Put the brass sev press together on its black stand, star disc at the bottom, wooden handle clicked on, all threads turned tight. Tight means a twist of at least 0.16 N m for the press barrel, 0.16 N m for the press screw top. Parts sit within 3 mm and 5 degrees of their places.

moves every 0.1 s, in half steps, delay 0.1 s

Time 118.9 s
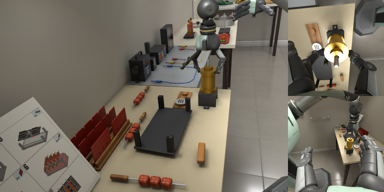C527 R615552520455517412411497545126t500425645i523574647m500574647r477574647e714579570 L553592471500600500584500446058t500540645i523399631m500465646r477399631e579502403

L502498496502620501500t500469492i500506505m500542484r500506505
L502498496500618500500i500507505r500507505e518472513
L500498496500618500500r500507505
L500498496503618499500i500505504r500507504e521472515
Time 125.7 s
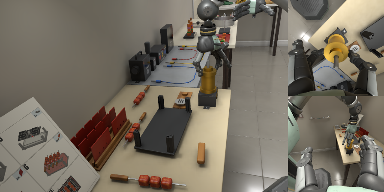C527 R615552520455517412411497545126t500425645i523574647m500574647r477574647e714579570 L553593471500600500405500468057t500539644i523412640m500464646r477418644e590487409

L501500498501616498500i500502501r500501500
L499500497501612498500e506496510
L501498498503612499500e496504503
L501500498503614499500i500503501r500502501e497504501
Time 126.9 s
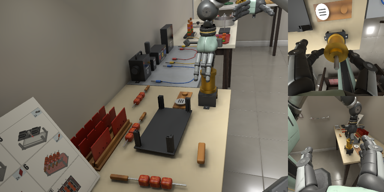C527 R615552520455517412411497545126t500425645i523574647m500574647r477574647e714579570 L553593471500600500560500580058t500539644i523421645m500463646r477423645e594484412

L502500496502562501500
L501500498500512500500t500501500e486514493
L501498498500452500500m500499500e459540475
L501498498500410500500t500504500m500496500e451552469
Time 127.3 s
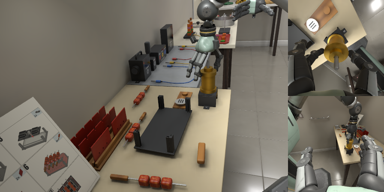C527 R615552520455517412411497545126t500425645i523574647m500574647r477574647e714579570 L553593471500600500589500546063t500542645i523419644m500461647r477422645e592485412

L502498496500394500500t500506500i500489494m500492500r500489494
L504498497497394501500t500505500i500486492m500494500r500486492
L504498497497396501500i500487491r500486492
L503498499499394502500i500491493r500487491
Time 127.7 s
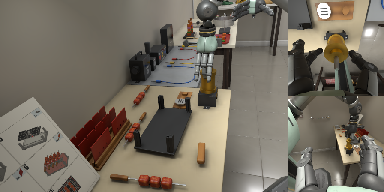C527 R614552519455517412411497545126t500425645i523574647m500574647r477574647e714579570 L553593471500600500536500593073t500546645i523411640m500455647r477414641e584494406

L501498498499394502500r500490493
L502498496500396500500i500494495r500491493e487520498
L502500496500396500500i500494495
L501500498500394500500
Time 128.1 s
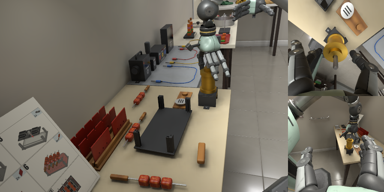C527 R615552520455517412411497545126t500425645i523574647m500574647r477574647e714579570 L553593471500600500460500592075t500547645i523406637m500454647r477401632e581499404

L503498499498396499500i500496497e496514504
L504498497497410501500t500497500i500493494m500503500r500499499e503500508
L502498496499444502500t500494500m500506500
L502498496500490500500t500490500m500510500
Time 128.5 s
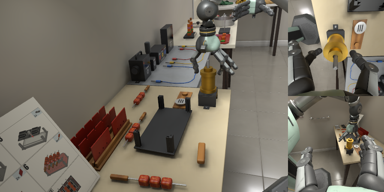C527 R615552520455517412411497545126t500425645i523574647m500574647r477574647e714579570 L553593471500600500408500540074t500547645i523402634m500455647r477398630e579501404

L502500496501546498500t500488500m500511500
L501498498502586501500t500496500m500503500
L501498498502600501500t500493499i500500499m500513498r500502502e516474513
L501498498500602500500t500484497i500502502m500530493r500506505
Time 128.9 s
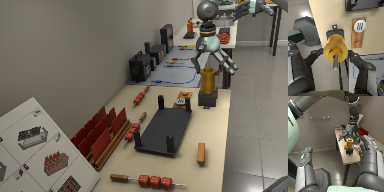C527 R615552520455517412411497545126t500425645i523574647m500574647r477574647e714579570 L553593471500600500420500560060t500539645i523399631m500461647r477398629e580500404

L502500496501600498500t500474493i500505504m500543485
L501500498503602499500i500506505r500506505
L501498498503602499500t500471492i500507505m500544484r500506505
L501498498502600501500t500471492i500506505r500507505
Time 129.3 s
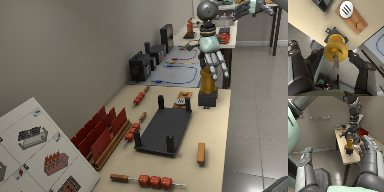C527 R615552520455517412411497545126t500425645i523574647m500574647r477574647e714579570 L553593471500600500483500599057t500538645i523404635m500463646r477403634e584494406

L501498498502600501500r500507505
L501498498503600499500i500504503r500507504e511488510
L501498498503602499500i500502501r500507504e502500505
L502498496503594499500r500507504
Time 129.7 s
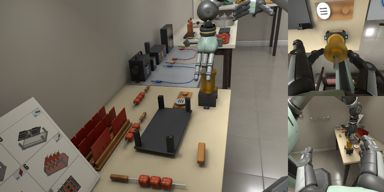C527 R615552520455517412411497545126t500425645i523574647m500574647r477574647e714579570 L553593471500600500554500584057t500538645i523411640m500463646r477411639e587490408

L506500492500572500500r500507504
L504498493500548500500
L505498491498524499500
hold
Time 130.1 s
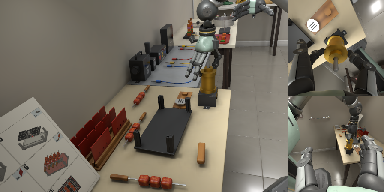C527 R615552520455517412411497545126t500425645i523574647m500574647r477574647e714579570 L552593472499600500589501545056t500538645i523415643m500464646r477418644e589489409

L506500488501502498500
hold
hold
L505498491498498499500t500482496i500497498m500527493
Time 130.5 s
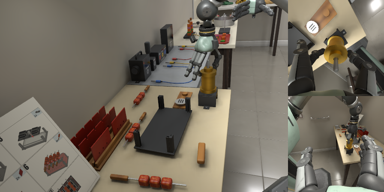C527 R615552520455517412411497545126t500425645i523574647m500574647r477574647e714579570 L552593472500600501590500543056t500538645i523415643m500464646r477420644e589488409

L503496495498496499500t500497500i500499500m500505500
L503496495t500501500m500499500
L503496495501498498500
L503488495500498500500
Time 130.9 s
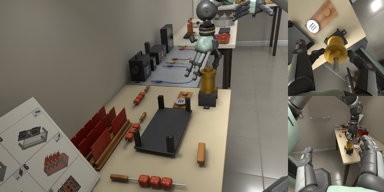C527 R615552520455517412411497545126t500425645i523574647m500574647r477574647e714579570 L552593472500600500589500545059t500539645i523415643m500463647r477420644e589489410

L502478496501496503500t500500499i500501501m500501500
L501460498500492504500t500503500i500497498m500497500r500496498
L502440496502488505500t500507500i500492494m500493500r500489494
L501416494503484508500t500510501i500489493m500490500r500484490
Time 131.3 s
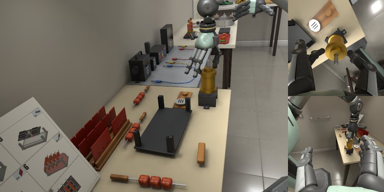C527 R615552520455517412411497545126t500425645i523574647m500574647r477574647e714579570 L552588472498600500588502548060t500540644i523415642m500462647r477419644e590486409

L498408481505480512500t500511500i500491493m500489500r500485490
L491436446506474514500t500512500i500487490m500488500r500489491
L482478410508470515500t500512500i500492493m500488500
L475516389508470515500t500510500i500492494m500491500r500495496
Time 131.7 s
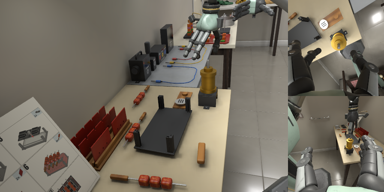C527 R615552520455517412411497545126t500425645i523574647m500574647r477574647e714579570 L551572467490599503579507561083t500551645i523406636m500450647r477403634e595477400

L474542388507476513500e469528393
L477552390508478511500e458556384
L477552390508478511500i500499499r500499499e466562384
L477552390507478513500e479566386
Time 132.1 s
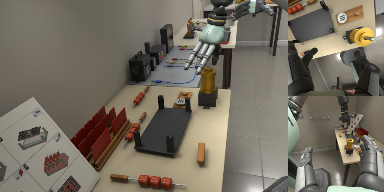C527 R615552519455517412411497545126t500425645i523574647m500574647r477574647e714579570 L545579444479598506565509576100t500560645i523398630m500442647r477398630e590482375

L477552390509478513500e492566391
L477550390510478512500e502574389
L476550392510478512500e511584389
L476554392511478510500e522592390
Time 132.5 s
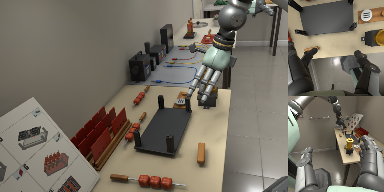C527 R615552520455517412411497545126t500425645i523574647m500574647r477574647e714579570 L539590420469595508551509586101t500561645i523398629m500442647r477397629e588497350

L475554389511478510500e534598394
L478552397510480512500e543580410
L482554408510480512500
L487550433511484510500e538562447
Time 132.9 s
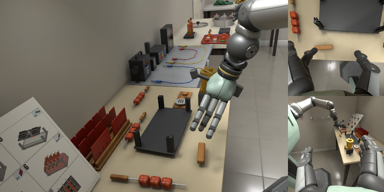C527 R615552519455517412411497545126t500425645i523574647m500574647r477574647e714579570 L533602397461591510536505593101t500561645i523398629m500442647r477397629e595516327

L490546453508488506500e531550460
L495536470504492504500e517532479
L497520487503496504500
L501508498
